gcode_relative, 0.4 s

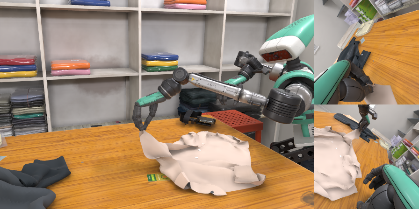R 370 164 151, 9 21 -97, 69 69 21, 40, tips 15 19 125, 21 74 126, -1 74 128, -13 75 121, -27 77 109. L 592 609 144, 7 19 -98, -94 -31 -12, 0, tips 17 -43 125, 21 -56 127, 5 -54 127, -13 -47 122, -28 -49 109. Camera 172 1434 484, 39 -88 -27, -91 -41 1

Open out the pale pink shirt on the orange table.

T1 G91 G1 X0.0 Y0.0 Z0.0 A0.0 B0.0 C0.0 S40.2
T2 G91 G1 X34.8 Y10.7 Z-23.6 A-2.5 B-1.0 C15.7 S0.0
